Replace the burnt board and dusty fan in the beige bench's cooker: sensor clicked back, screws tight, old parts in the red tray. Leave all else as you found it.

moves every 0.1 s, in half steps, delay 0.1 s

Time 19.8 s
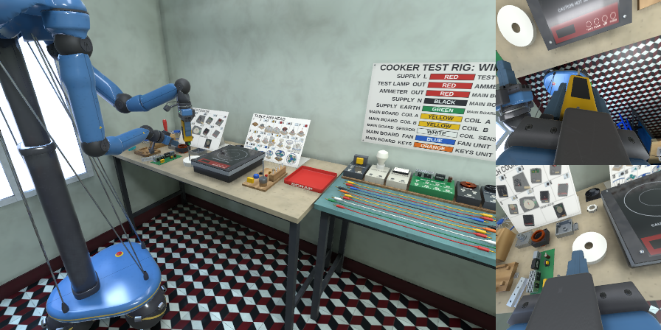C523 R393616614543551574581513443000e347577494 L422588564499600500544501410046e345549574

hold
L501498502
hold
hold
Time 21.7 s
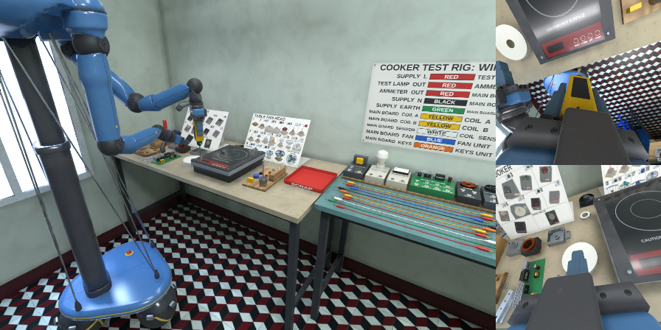C523 R409616616543551574581513443000e363577496 L439588565499600500542501409046e362548575

B535478499
B534479499
B532480499
B529482500
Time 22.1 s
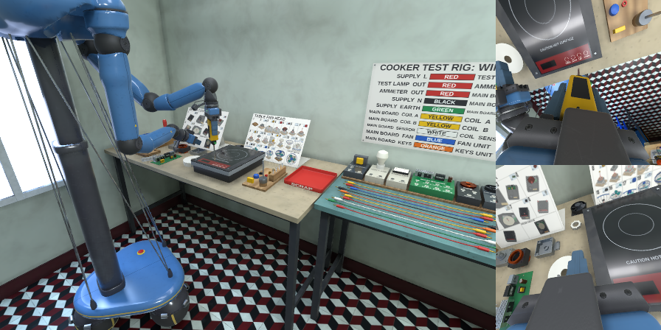C523 R428616618544551574581513443000e381577498 L457588567499600500542500409046e380548577

B525485500
B520488499
B514491499
B508495500
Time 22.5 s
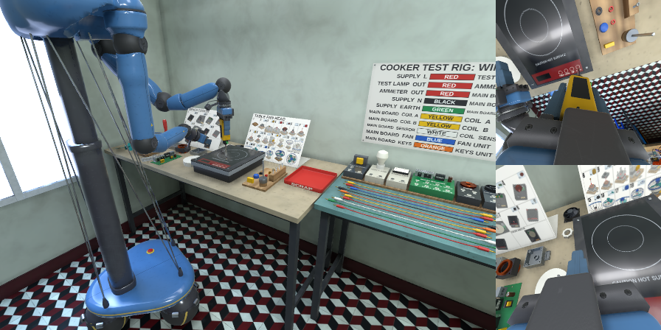C523 R441616620544552574581513443000e394577500 L471588568499600500542501409046e394548579

hold
hold
L492504489500508500500
L490516480500514500500
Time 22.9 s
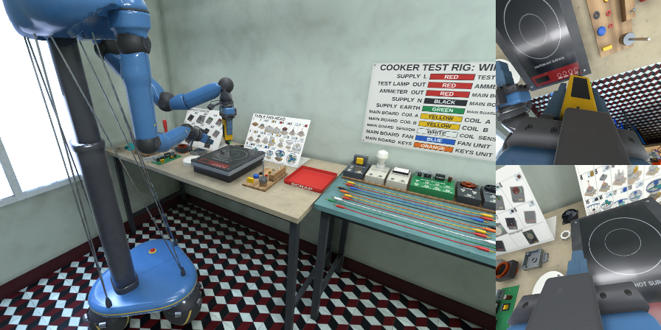C523 R443616620544551574581513443000e397577500 L472588568499600500542500409046e396548579

L494520482500514500500
L498514487500510500500
L499506491
L498500497
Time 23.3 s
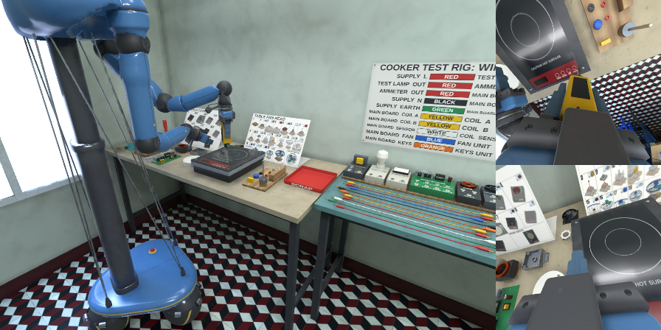C523 R443616620544551574581513443000e397577500 L471592565499600500533501406046e395550578

hold
hold
hold
hold
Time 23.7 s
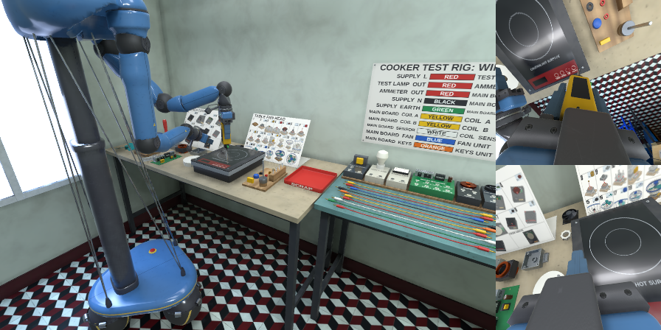C523 R443616620544551574581513443000e397577500 L471592564499600500533500406046e394550577

hold
hold
L502502489
L506508481
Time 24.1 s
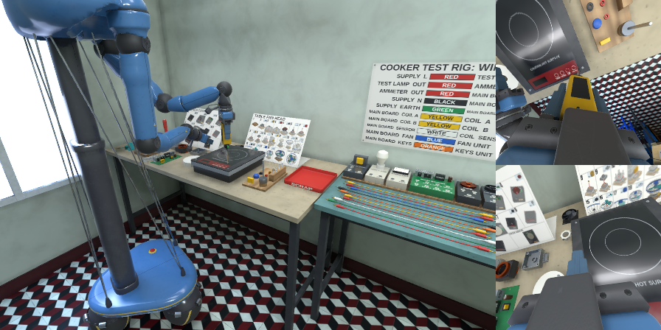C523 R443616620544551574581513443000e397577500 L471592564499600500533501406046e394550577

L504510482
L503510488
L501514494
L502514499
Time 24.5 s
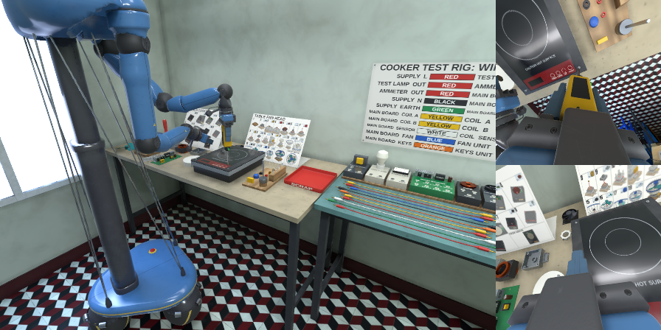C523 R443616620544551574581513443000e397577500 L472595561499600500533501406046e395549576

L500516500
L498518501
L500516500499502498500
L500522500
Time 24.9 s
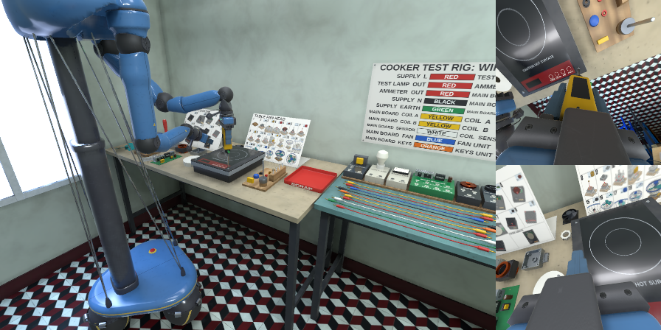C523 R443616620544551574581513443000e397577500 L472598561498600500533501406046e395548576

hold
hold
hold
hold
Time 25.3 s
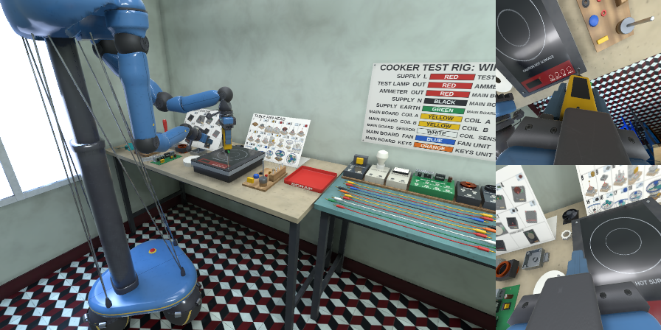C523 R443615620544551574581513443000e397577500 L472598561499600500532501405046e396548576

L500522500
L500520500
hold
hold
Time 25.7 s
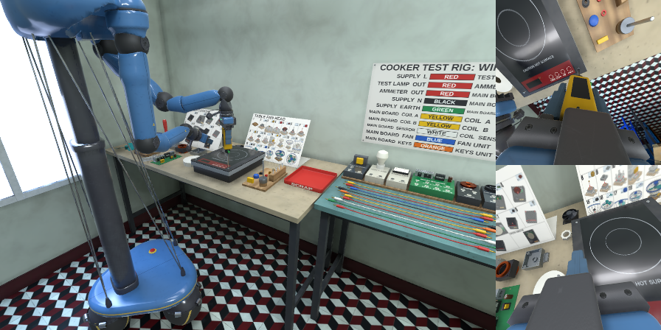C523 R443615620544551574581513443000e397577500 L472598561498600500532501405046e396548576

hold
hold
L500520500
hold
